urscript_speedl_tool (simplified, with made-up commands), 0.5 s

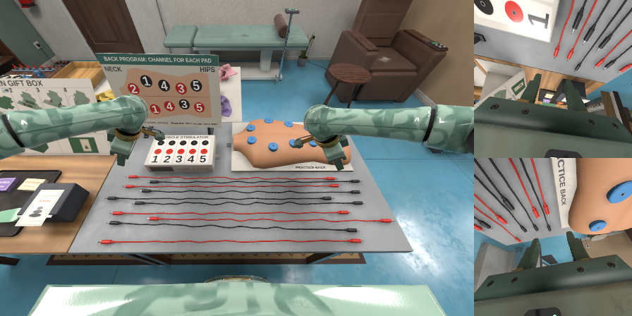R 339 474 356, 58 82 0, -1 1 100, 52. L -375 457 358, -51 86 -1, 2 0 -100, 46. Base. Head 0 53. Camera 592, 0 79 61, 100 0 0

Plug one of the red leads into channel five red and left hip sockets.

right: speedl(in_tool([0.088, 0.003, 0.078, 0.01, 0.00, 0.00]), a=5)
right: rq_move(199)
left: speedl(in_tool([0.073, 0.001, 0.127, 0.01, 0.00, 0.02]), a=5)
left: rq_move(198)
set_base([0.000, 0.000, 0.000])
set_head([0.00, 0.00])
